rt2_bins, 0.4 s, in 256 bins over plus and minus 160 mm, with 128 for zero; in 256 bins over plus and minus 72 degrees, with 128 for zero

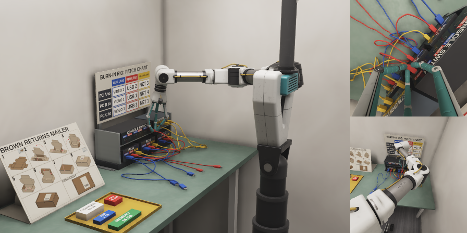R 724 -287 144, 14 4 -99, 98 12 15, 10, tips 0 -11 201, 15 5 202, -9 1 201. Base. Camera -510 1583 781, 50 -83 -25, -86 -51 0

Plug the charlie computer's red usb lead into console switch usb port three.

0 125 128 127 128 128 128 255 128 128 128 137 134 129 125 137 129 128 128 128
